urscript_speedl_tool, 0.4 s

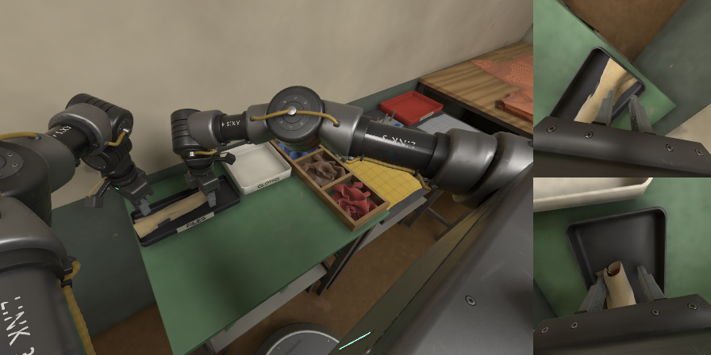R -157 595 457, 0 100 0, 60 0 -80, 50. L -316 550 379, 0 100 0, -86 0 50, 25. Base. Camera 615, 3 74 67, 100 -5 0

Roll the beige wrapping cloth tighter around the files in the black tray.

speedl(in_tool([0.000, 0.000, 0.000, 0.00, 0.00, 0.00]), a=5) # right
rq_move(138) # right
speedl(in_tool([-0.002, 0.005, 0.005, 0.00, 0.00, -0.67]), a=5) # left
rq_move(198) # left
set_base([0.000, 0.000, 0.000])
